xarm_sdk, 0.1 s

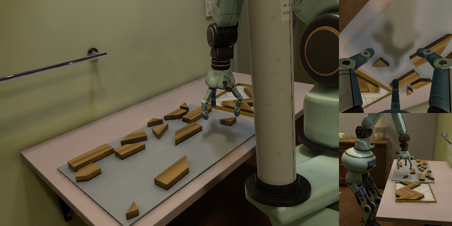R 402 -4 87, 4 4 -100, 70 71 6, 104, tips 0 -60 147, 52 30 146, -52 30 146. Base. Camera -357 463 478, 86 -32 -40, -39 -92 -9
arm.set_servo_cartesian([401.9, -3.6, 87.1, 176.7, 0.2, 135.3])
arm.set_gripper_position(622)
arm.move_thumb(0.0, -60.3, 146.6)
arm.move_index(51.7, 29.8, 146.4)
arm.move_middle(-52.1, 29.9, 146.4)
base.move(0.0, 0.0, 0.0)

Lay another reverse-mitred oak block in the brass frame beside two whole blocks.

arm.set_servo_cartesian([374.5, 50.1, 87.1, 177.6, -0.2, 131.3])
arm.set_gripper_position(626)
arm.move_thumb(0.0, -60.5, 146.1)
arm.move_index(52.1, 29.9, 146.4)
arm.move_middle(-52.5, 30.0, 146.4)
base.move(0.0, -0.2, 0.0)
